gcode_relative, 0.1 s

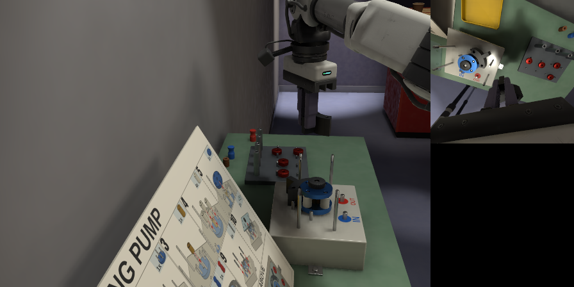R 627 -91 1044, 0 0 -100, 54 -84 0, 11. Base. Camera 645 715 1348, 19 -90 -40, -98 -18 -5

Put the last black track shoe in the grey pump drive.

G91 G1 X4.7 Y23.6 Z0.4 A-0.3 B0.5 C1.4 S0.0
